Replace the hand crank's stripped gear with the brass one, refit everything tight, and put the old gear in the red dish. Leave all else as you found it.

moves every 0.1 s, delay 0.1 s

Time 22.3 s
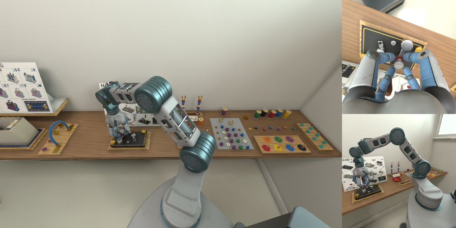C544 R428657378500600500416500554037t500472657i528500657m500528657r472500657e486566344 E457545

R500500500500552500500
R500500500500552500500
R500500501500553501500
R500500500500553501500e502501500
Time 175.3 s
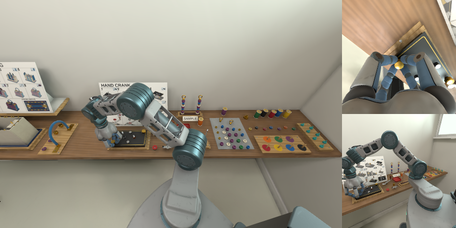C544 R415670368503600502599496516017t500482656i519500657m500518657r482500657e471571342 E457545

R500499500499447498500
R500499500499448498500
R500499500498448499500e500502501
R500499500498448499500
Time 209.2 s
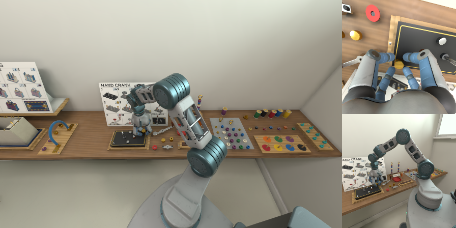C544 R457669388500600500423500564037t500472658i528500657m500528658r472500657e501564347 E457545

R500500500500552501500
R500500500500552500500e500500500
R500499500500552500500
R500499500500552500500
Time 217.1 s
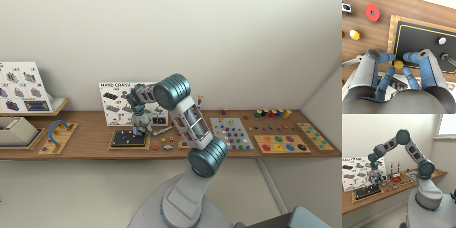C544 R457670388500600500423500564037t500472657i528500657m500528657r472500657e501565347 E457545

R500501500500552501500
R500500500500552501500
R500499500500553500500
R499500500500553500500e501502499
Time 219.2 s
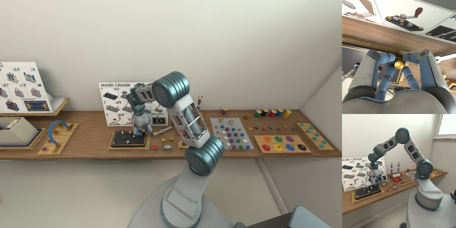C544 R457669388500600500585500447032t500474658i526500657m500526657r474500657e500563347 E457545

Rt500505500i496500500m500495500r504500500
Rt500505500i496500500m500495500
Rt500505500i496500500m500498500r504500500
Rt500500499i496500500m500500499r504500500
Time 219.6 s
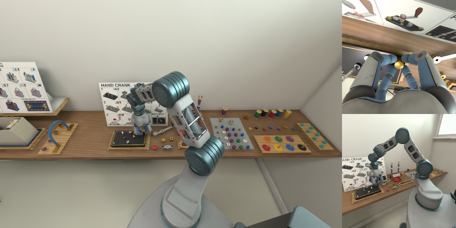C544 R457669388500600500585500447023t500480658i521500657m500522658r478500657e500563347 E457545

Rt500502499i499500500m500498499r499500500
Rt500511495i487500494m500483493r512500494
Rt500520490i474500485m500471484r526500485
Rt500525485i466500476m500463475r534500477
R500500499i467500477r533500478
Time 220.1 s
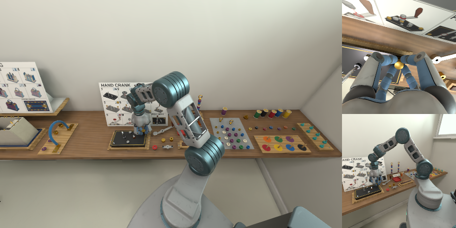C544 R457669388500600500585500447019t500482657i519500657m500520657r480500656e500563347 E457545

R500500499500488500500t500523486i468500478m500464476e503503498
R500499499500467500500
R500499499500453500500
R500499500500448500500
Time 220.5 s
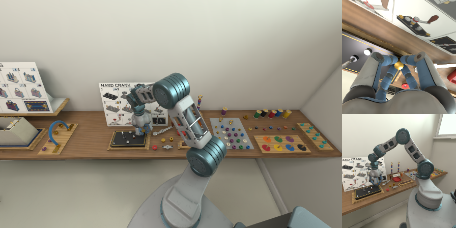C544 R457670388500600500597500476018t500482656i518500656m500520657r480500656e500564347 E457545

R500499500500447500500
R501499500500448500500
R501499500500448500500e503501498
R501499500500448500500
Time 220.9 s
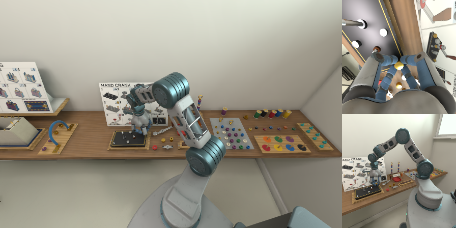C544 R457670388500600500586499551018t500482656i518500656m500520657r480500656e500564347 E457545

R501499500499447500500
R501499501499447500500
R501499501500448500500e502502499
R501499501500448500500
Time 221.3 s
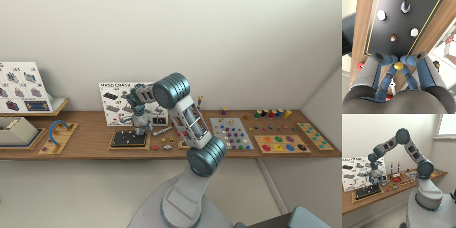C544 R457669388500600500525500597018t500482656i518500656m500520657r480500656e500564347 E457545

R501499502500448500500
R501499502500448500500
R501499502500448500500
R500499502500448500500
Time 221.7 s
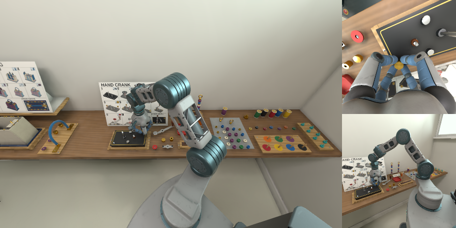C544 R457669388500600500459500591018t500482657i518500656m500520657r481500656e501564347 E457545

R500499502500448500500e503503499
R500499502500448500500
R500499502500448500500
R499499501500448500500
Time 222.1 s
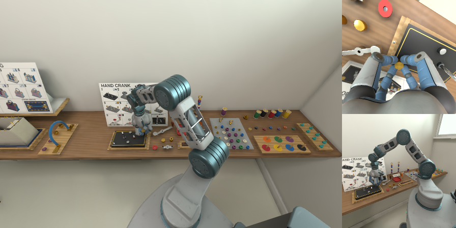C544 R457670388500600500404500527018t500482656i518500656m500520657r481500656e501565347 E457545

R499499501501448500500
R499499501501447500500
R499499501500447500500e500503500
R499499501500448500500
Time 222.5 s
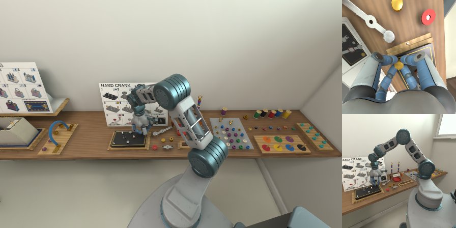C544 R457670388500600500413500451018t500482656i518500656m500520657r481500656e501565347 E457545

R499499500501448500500
R499499500501447500500
R499499500500459500500
R499499500500480500500
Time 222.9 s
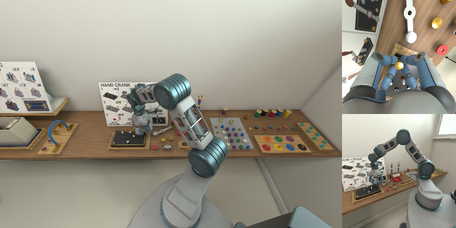C544 R457669388500600500470500405018t500482656i518500656m500520657r481500656e501565347 E457545

hold
Rt500522488m499464476
hold
Rt500512495i483500491m500481490r517500491
Rt500500499i501500500m500501500r500500499
Rt500498500i502500500m500502500r498500500
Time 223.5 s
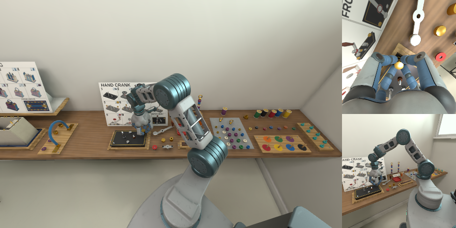C544 R457669388500600500480500402019t500482657i519500657m500520657r480500656e501564347 E457545

Rt500496500i503500500m500504500r496500500
Rt500493500i506500500m500506500r493500501
Rt500492500i507500500m500506500
Rt500495500i505500500m500504500
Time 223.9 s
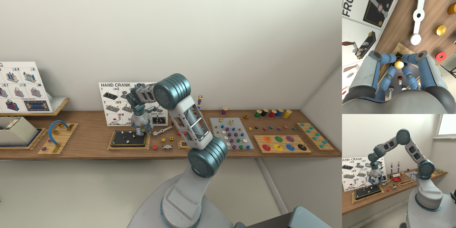C544 R457669388500600500480500402031t500475657i524500657m500526658r475500657e501564347 E457545

hold
R501501500500511500500
R500500500500532500500e502504499
R500500500500547500500
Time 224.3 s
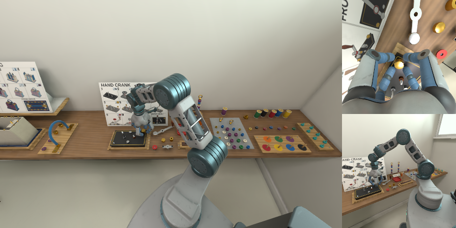C544 R457669388500600500467500405037t500472657i528500657m500528658r472500657e501564347 E457545

R501500500500552500500
R500500500500552500500
R499500500500552500500
R500500500500553500500
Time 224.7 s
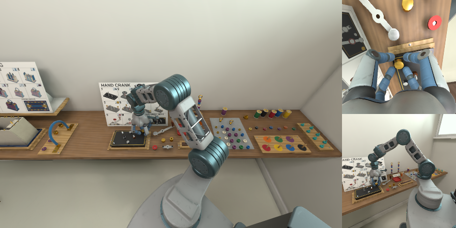C544 R457669388500600500411500454037t500472657i528500657m500528658r472500657e501565346 E457545

R500500500500553500500
R500500500500552500500e502502499
R500500500500552501500
R501500500500552501500
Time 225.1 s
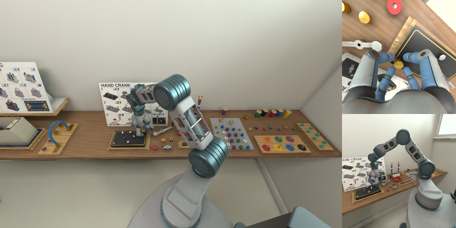C544 R457670388501600500405500530037t500472657i528500657m500528658r472500657e501565347 E457545

R500500500500552500500
R499500500500552500500
R500499500500552500500
R500500500500552500500
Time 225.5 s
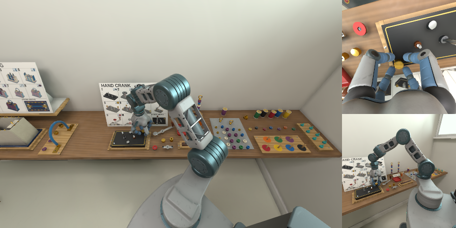C544 R457670388500600500453500588037t500472657i528500657m500528658r472500657e501565347 E457545

R500500500500553500500e501502499
R500500500500553501500
R500499500500552501500
R500499500500552500500
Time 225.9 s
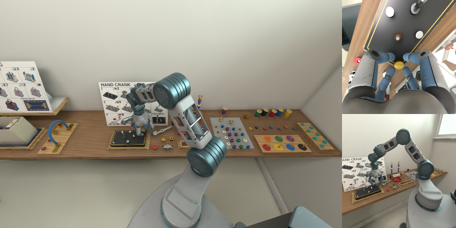C544 R457668388500600500529500596037t500472657i528500657m500528658r472500657e501564347 E457545

R500500500500552500500
R501501500500552500500e500501501
R500500500500552500500
R500500500500552500500
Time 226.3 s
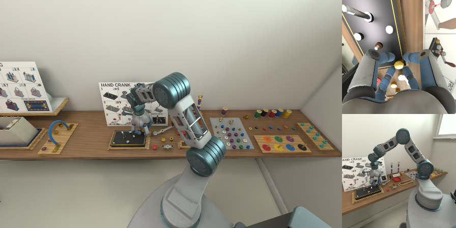C544 R457669388500600500588500548037t500472657i528500657m500528658r472500657e500564347 E457545

R499500500500552500500
R500500500500553500500e502501499
R500500500500553500500
R501500500500541500500
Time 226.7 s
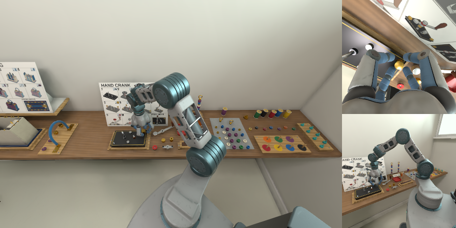C544 R457669388500600500596500472037t500472657i528500657m500528658r472500657e500564347 E457545

R500500500500520500500
hold
hold
hold
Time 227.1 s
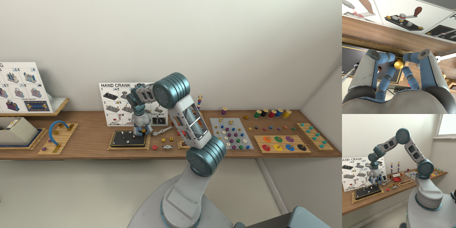C544 R457669388500600500585500447037t500472657i528500657m500528658r472500657e500564347 E457545

Rt500504500i496500500m500495500r504500500
hold
Rt500504500m500495500r504500500
Rt500504500i496500500m500495500r504500500
Rt500504500i496500500m500495500r504500500
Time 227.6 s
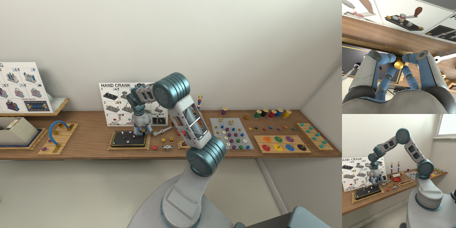C544 R457669388500600500585500447029t500476657i525500657m500524658r476500657e500564347 E457545

Rt500504500i496500500m500495500r504500500
Rt500504500i496500500m500495500r504500500
Rt500499500i496500500m500500499r499500500
Rt500501499i499500499m500497498r502500499
Rt500510495i487500493m500483491r515500492
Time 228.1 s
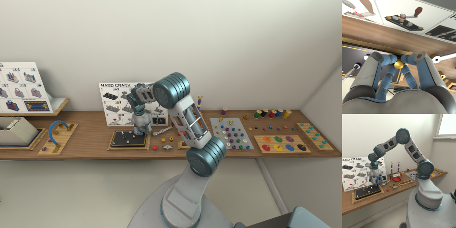C544 R457669388500600500585500447022t500479658i520500658m500520658r479500658e500564347 E457545

Rt500518491i477500486m500473485r526500485
Ri476500486m500473484r526500485
R499499500500488500500m500474485r525500486
R500499500500466500500
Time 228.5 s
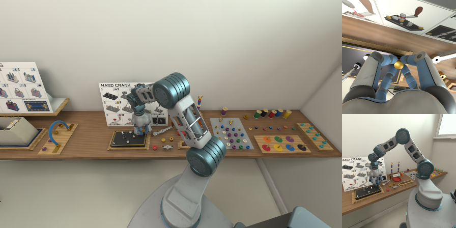C544 R457669388500600500586500449018t500481657i518500656m500518657r481500656e500564347 E457545

R500499500500450500500t500517491i475500486m500472484r526500485
R500499500500444501500t500520489i472500483m500469481r529500482
R500499500500444501500t500522487i469500480m500466477r532500479e504502498
R500499500500444500500t500523487i468500479m500465476r534500478
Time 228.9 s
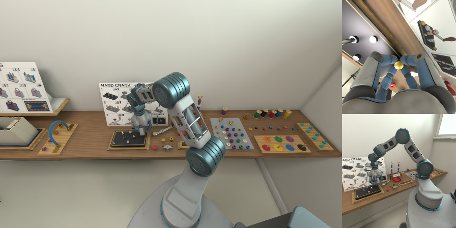C544 R457669388500600500598500519017t500481656i518500656m500518657r481500656e500564347 E457545

R500499499500444500500
R500499500500444500500i468500478r533500478
R500499500500444500500
R500499500500444500500e503502498
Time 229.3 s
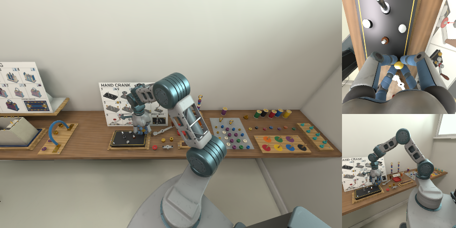C544 R457669388500600500552500585017t500481656i518500656m500518657r482500656e500564347 E457545

R500499500500444500500
R500499500500444500500
R500499500500444500500
R500499500500444500500
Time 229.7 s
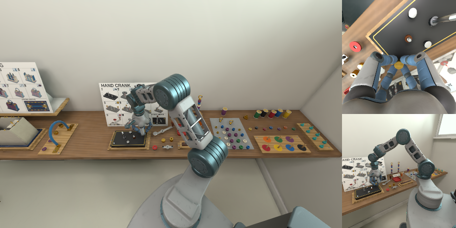C544 R457670388500600500472500596017t500481656i518500656m500518657r482500656e501565347 E457545

R500499500500444500500
R500499500500444500500e501503500
R500499500500444500500
R500499500500444500500
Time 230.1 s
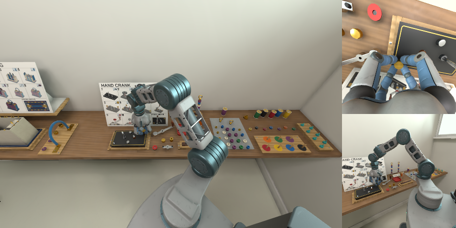C544 R457669388500600500410499544017t500481656i518500656m500518657r482500656e501564347 E457545

R500499500500445499500
R500499500500445499500
R500499500500444500500e502503499
R500499500500444500500
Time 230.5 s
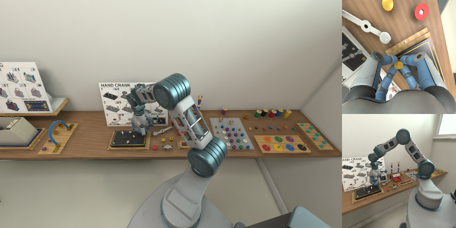C544 R457669388500600500407500464017t500481656i518500656m500518657r482500656e501564347 E457545

R500499500500444500500
R500499500500444500500
R500498500501444500500
R500498500501444500500
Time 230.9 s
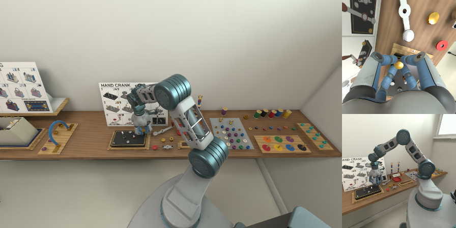C544 R457669388500600500464499407017t500482656i518500656m500518657r482500656e501565347 E457545

R500499500500444500500e502503499
R500500500500444500500
R500500500500457500500
R499500500500479500500
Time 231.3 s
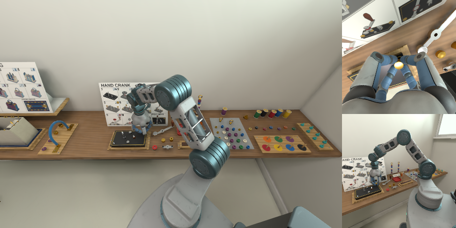C544 R457669388500600500535500406017t500482656i518500656m500518657r482500656e502565346 E457545

R500500500500494500500
R500499500
hold
R500496500
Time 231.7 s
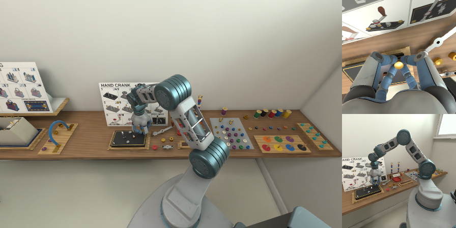C544 R457669388500600500553500415017t500482656i518500656m500518657r481500656e501565346 E457545

R501489500500501500500
R504486497500508500500
R510489493500519500500
R516495490500531500500
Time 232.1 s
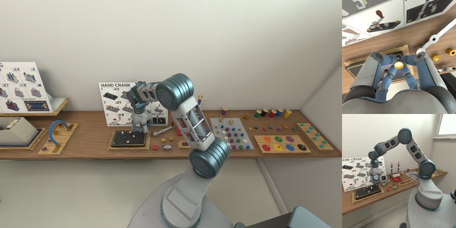C544 R458664387500600500545500411017t500482656i518500656m500518657r481500657e503563345 E457545

R521500487500540500500
R524505485500544499500e517495488
R525509485500546500500e516496488
R525513485499546500500e514497491
